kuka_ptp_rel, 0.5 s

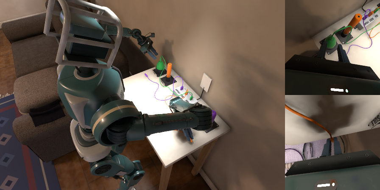R joints 86 20 -129 93 -108 95 -11, 421 -247 36, 3 -71 -70, 100 4 1, 10. L joints 81 71 -97 88 -67 39 -43, 550 350 148, 48 -44 -76, -71 -70 -4, 34. Torso joints 436. Base. Camera -36 -588 995, 30 59 -75, 88 -47 -2

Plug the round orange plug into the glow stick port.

R: PTP_REL {A1 5.43, A2 1.09, A3 13.26, A4 4.63, A5 7.71, A6 -3.10, A7 5.07}
R: GRIP(0.0)
L: PTP_REL {A1 10.39, A2 2.81, A3 -7.85, A4 12.90, A5 -20.06, A6 13.81, A7 12.48}
SET_torso({t1 -1.4})
